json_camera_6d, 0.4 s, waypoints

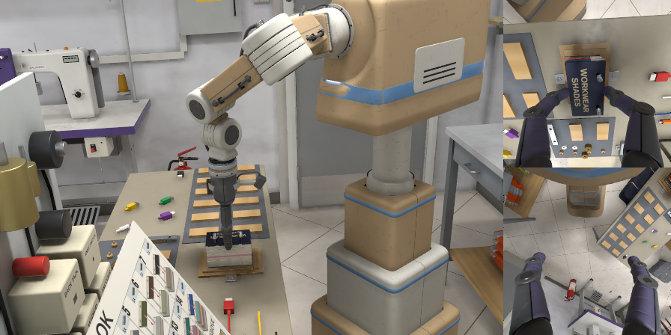R 159 -481 1411, 6 93 38, -79 27 -55, 126, tips 0 -74 146, 0 74 147. L -50 147 1106, 5 93 37, 3 37 -93, 50, tips 0 33 146, 0 -34 146. Base. Camera 623, -6 -92 -38
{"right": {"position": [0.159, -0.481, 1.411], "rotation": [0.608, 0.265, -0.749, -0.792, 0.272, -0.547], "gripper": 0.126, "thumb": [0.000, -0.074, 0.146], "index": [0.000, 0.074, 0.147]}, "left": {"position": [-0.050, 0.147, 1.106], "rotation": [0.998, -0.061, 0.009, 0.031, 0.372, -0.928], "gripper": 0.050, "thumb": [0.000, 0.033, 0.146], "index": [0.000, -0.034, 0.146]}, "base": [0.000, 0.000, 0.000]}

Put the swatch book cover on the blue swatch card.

{"right": {"position": [0.159, -0.481, 1.411], "rotation": [0.608, 0.264, -0.749, -0.792, 0.272, -0.547], "gripper": 0.126, "thumb": [0.000, -0.074, 0.146], "index": [0.000, 0.074, 0.147]}, "left": {"position": [-0.050, 0.147, 1.106], "rotation": [0.998, -0.061, 0.009, 0.031, 0.372, -0.928], "gripper": 0.104, "thumb": [0.000, 0.069, 0.148], "index": [0.000, -0.067, 0.149]}, "base": [0.000, 0.000, 0.000]}
